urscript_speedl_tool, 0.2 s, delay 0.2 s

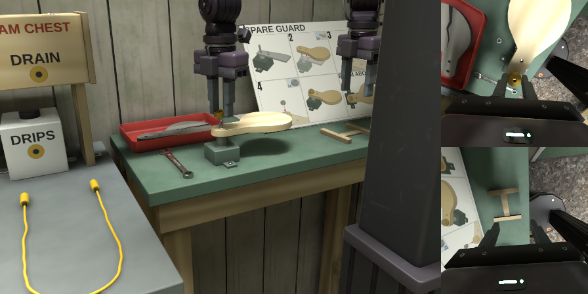R 319 201 922, 0 100 0, 42 0 -91, 64. L -2 216 806, 0 100 0, 75 0 -66, 29. Base. Camera 330, -1 35 94, 100 2 0

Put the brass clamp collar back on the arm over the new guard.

speedl(in_tool([0.000, 0.000, 0.000, 0.00, 0.00, 0.00]), a=5) # right
rq_move(107) # right
speedl(in_tool([0.001, 0.000, 0.016, 0.00, 0.00, 0.00]), a=5) # left
rq_move(254) # left
set_base([0.000, 0.000, 0.00])
